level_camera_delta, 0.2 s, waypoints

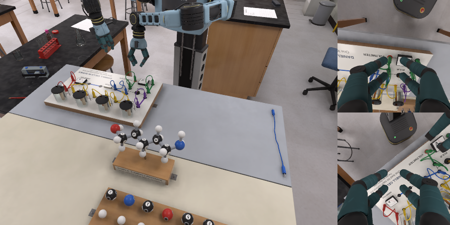R -319 545 1042, 12 99 8, 58 -1 -81, 23, tips 19 -20 131, 19 20 131, -19 20 131, -19 -20 131. L -154 612 996, -6 97 -23, 98 2 -18, 23, tips 19 20 131, 19 -20 131, -19 -20 131, -19 20 131. Base. Camera 1585, 1 70 71, 100 -2 0

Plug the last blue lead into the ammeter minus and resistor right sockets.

R502502498508521487499t500500500i500500500m500500500r500500500 L523476453522461500499t500500500i500501500m500500500r500500500 B500500500
